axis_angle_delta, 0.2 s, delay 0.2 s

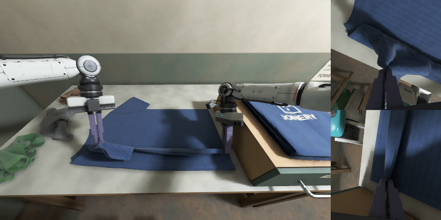R 386 -268 835, -65 0 -76, 76 1 -65, 4. L 374 247 927, -50 0 -87, 48 -83 -28, 4. Base. Head 0 43. Camera 153 0 1291, 73 0 -68, 0 -100 0

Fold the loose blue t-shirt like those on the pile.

right position: 0.0 0.0 0.0; gripper: 0.0
left position: -3.6 0.2 3.4; rotation: 0.00 -1.00 -0.01 3.6; gripper: 0.1
base: 0.0 0.0 0.0
head: -0.1 0.0
